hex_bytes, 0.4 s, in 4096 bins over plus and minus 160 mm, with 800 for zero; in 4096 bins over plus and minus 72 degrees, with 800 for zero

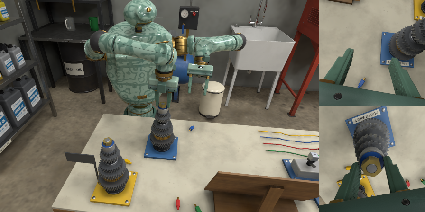R 22 496 736, 0 100 -1, 98 0 -21, 37. L 177 490 826, -13 77 -62, -98 1 21, 58. Base. Camera 1534, 1 57 82, 100 -1 0

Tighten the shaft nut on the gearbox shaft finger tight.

7FD8007FF7FE8017DCFFB800800800800800800783800800800
